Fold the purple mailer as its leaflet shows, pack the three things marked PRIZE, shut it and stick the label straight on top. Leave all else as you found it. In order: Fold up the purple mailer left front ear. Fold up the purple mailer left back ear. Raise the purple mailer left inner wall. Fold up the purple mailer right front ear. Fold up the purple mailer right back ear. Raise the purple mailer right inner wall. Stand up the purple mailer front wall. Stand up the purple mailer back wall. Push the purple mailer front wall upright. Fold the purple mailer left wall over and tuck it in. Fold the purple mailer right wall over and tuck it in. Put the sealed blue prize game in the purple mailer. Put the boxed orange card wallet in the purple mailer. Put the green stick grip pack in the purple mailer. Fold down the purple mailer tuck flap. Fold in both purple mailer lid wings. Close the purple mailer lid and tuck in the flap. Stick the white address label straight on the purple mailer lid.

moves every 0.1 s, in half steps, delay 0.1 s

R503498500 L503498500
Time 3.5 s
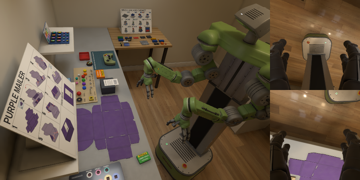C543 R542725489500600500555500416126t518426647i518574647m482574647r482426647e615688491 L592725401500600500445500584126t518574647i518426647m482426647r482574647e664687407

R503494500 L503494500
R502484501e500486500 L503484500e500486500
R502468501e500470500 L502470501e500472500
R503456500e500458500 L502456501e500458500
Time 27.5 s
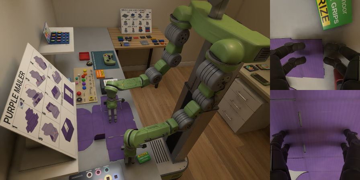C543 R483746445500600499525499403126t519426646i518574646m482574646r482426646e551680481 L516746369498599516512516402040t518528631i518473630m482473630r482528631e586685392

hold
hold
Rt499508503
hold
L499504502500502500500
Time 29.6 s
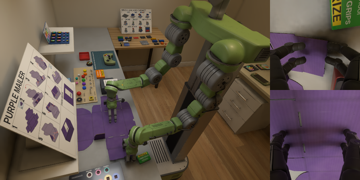C543 R482745445500600499525499403126t519425647i518573647m482573647r482426647e551680481 L514745371485598512523515404043t519531631i518473630m482473630r482531633e593686395

L493464512t499494498r500491496
Rt499506502i500495501 L493460518
L491458524t500494499
Rm500499500 L489458525t500494499r500501500
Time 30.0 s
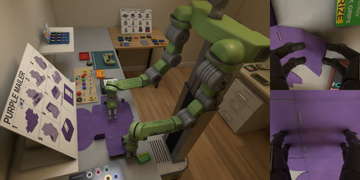C543 R482746445499600499524499403126t518425647i518574647m482573647r482426647e551680481 L513737373485598512529516406041t518530630i518473630m482473630r482522629e593685395

L490460528r500505501
Ri500495502r500505501 L490462531r500506501
L489466532r500504501
L489470535
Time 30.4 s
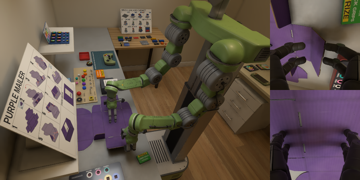C543 R482746445499600499524500403126t518426647i518574646m482574646r482426647e551681481 L512728379485598512529516405037t518526630i518473630m482473630r482526630e592684396

L486472538
Ri500495503 L486476541t501499500
Rm500498501 L487482544
Rr500504502 L485492545t500500501
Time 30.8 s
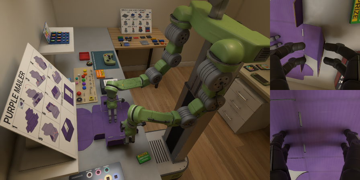C543 R482746445499600499524500403126t518426647i518574647m482574646r482427646e551680481 L509722387485598512529516405037t519526630i518473630m482473630r482527630e591682396

L487502547501500498500
L488512542502504494500t500501500
L489520538505508488500
Rt500505502 L496528517503508487500
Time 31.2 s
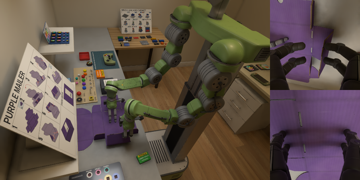C543 R482745445500600499524499403126t518426647i518574647m482574646r482427647e551680481 L507723397489598513527516405039t519527631i518473630m482473630r482527630e588682397

Rr500503502 L503534484503506490500
L510538464502504494500
Rm500498501 L511544459503502497500
Ri500495501 L508550465
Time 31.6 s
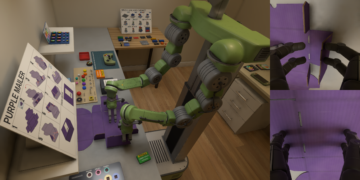C543 R482745445499600499525499403126t519426647i518574647m482574646r482426647e551680481 L508731393496599515524516404039t519527630i518473630m482473630r482527630e585683396

Rr500504501 L506552471
Rm500499501 L503532487t499500500
Rt499505502 L497494510
L491468529
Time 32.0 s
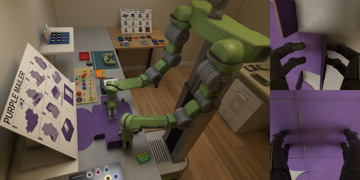C543 R482746445499600499524499403126t519426647i518574646m482574647r482426647e551681481 L510739389497599516524517404039t518528630i518473630m482473630r482528630e586684395

L489462535
L489466538
Rt500505501 L488470542
Rr500503501 L488476545
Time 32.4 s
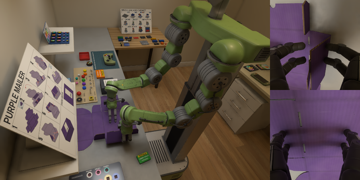C543 R482746445499600499524499403126t518426647i518574646m482574647r482426647e551681481 L508731396496599516524516404040t518529631i518473630m482473630r482528630e585683396

L487480547
L492478522
L504466477t501499500
L511452449t501499500
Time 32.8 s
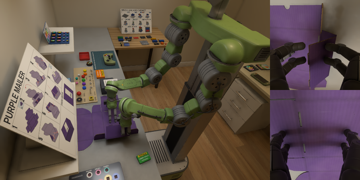C543 R482746445499600499524499403126t519426646i518574646m482574647r482426647e551681481 L506726402496599516524516404040t518528631i518473630m482473630r482528630e583682397

Rt499505502i500495502 L511438449
Ri500495503 L508446465
L503474484
hold
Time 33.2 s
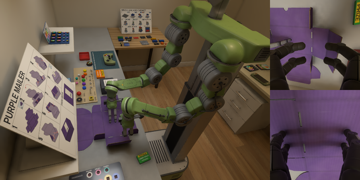C543 R482746445499600499524499403126t518426646i518574647m482574647r482426647e551681481 L508714393496599516524517404039t519528631i518473630m482473630r482528630e583677395

hold
Rt499505503
Rm500498500
R506518505t500506502i500495501m500496500r500505501 L492502501498500499500
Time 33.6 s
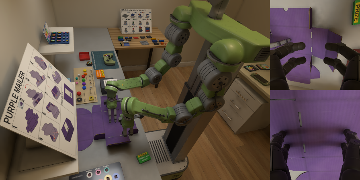C543 R482745445499600499524499403126t518426647i518574647m482574647r482426647e551681481 L508714393496599516524516404039t519527631i518473630m482473630r482528630e582677395

R504500511t500510500i500491500m500492500r500509500 L455514501494500498500
R504480517t500512500i500488500m500487500r500512500 L415528499487500497500
R509464521497500500500t500510499i500489500m500488500r500511500 L396534499484500497500
R525460523496500499500t500507499i500491499m500489499r500511499 L397534502486500498500
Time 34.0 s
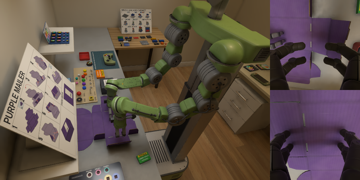C543 R483743448500600499525499403111t518437647i518564647m482563647r482437647e552680482 L496719393499600510524510403039t519527631i518473630m482473630r482528630e573677395

R552468528490498497500t500505500i500490500m500489500r500511500 L404534503487500500500
R575478532485496496500t500505500i500490500m500488500r500511500 L411538501489500501500
R585484535484496494500t500506500i500489500m500487498r500512498e577500539 L432548500493500502500
R579486533484496494500t500507500i500489498m500488494r500512494e573494535 L454560498
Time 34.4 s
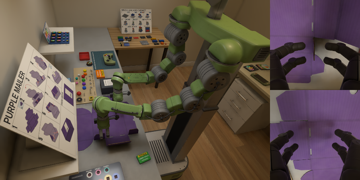C543 R495736454502600491526491404092t518444647i518552647m482549647r482450647e562681488 L475728393502600501524500403039t519527631i518473630m482473630r482528630e553672396

R550492518t500508500i500489494m500487488r500513489 L477566499
R517498504t500509499i500488487m500488486r500513486 L494560498
Rt500509496i500488486m500490490r500511490 L501536498
Rt500509492i500490490m500497496r500503495
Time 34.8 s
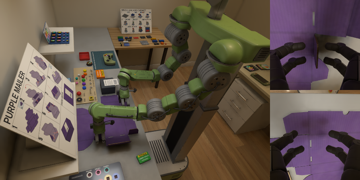C543 R503735457504599485527485405065t518455646i518536638m482532633r482468634e573680493 L470741393501600500524500403039t519527631i518473630m482473630r482528630e546671396

Rt500509489i500497496m500497499r500502499
Rt500512488i500498499
Rt500511494i500494498m500495498r500506498
Rt500509501i500483493m500484493r500516493
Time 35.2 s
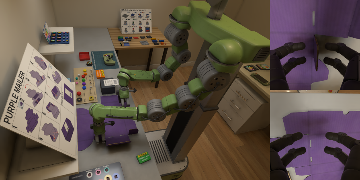C543 R503735457504599485527485405044t518469633i518529631m482528631r482471631e573680493 L470741393500600500524500403039t519527631i518473630m482473630r482528630e547672396

Rt500495503i500499500m500501500r500499500 L503500500
Rt500497497i500505502m500505502r500495502 L504500498
Rt500502494i500506502m500505502r500495502
Rt500503496i500504501m500504501r500497501
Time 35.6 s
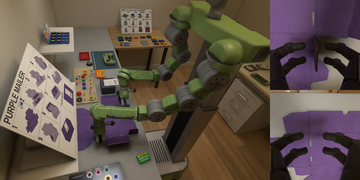C543 R503735457504599485527485405040t518470633i518525630m482526630r482474630e573680493 L471741393500600500524500403039t519527631i518473630m482473630r482528630e547672396

hold
Rm500502501
Lt500486501i500506503m500506503r500494503
Lt500488505
Lt500487503i500506503m500506503r500494503
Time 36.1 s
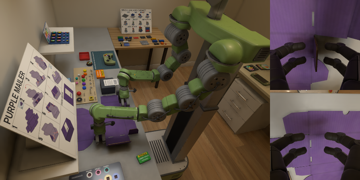C543 R503735457504599485527485405039t518472630i518527631m482528631r482473630e573680493 L471741393500600500524500403035t519524631i518473631m482473631r482527631e548672396

Lt500485500i500506503m500506503r500494503
Lt500484498i500506503m500506503r500494503
Lt500484497i500506502m500506502r500494502
Lt500488498i500506502m500506502r500494502
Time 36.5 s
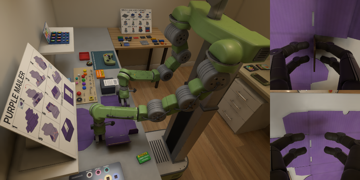C543 R503735457504599485527485405039t518472630i518527631m482528631r482473630e573680493 L471741393500600500524500403008t519504634i518481636m482481636r482520636e548672396

Li500506502m500506502r500494502
Lt499491497i500507502m500507502r500493502
Lt499490495i500507502m500507502r500493502
L503502500t499488492i500507502m500507502r500493502
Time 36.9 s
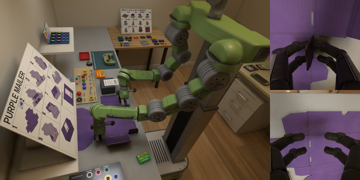C543 R503735457504599485527485405039t518472630i518527631m482528631r482473630e573680493 L471740393500600501524500403000t519497635i518483640m482483640r482513638e548672396

Li500507502m500507502r500493501
Li500507502m500507502r500493501
Lt500493495i500507502r500494501
hold
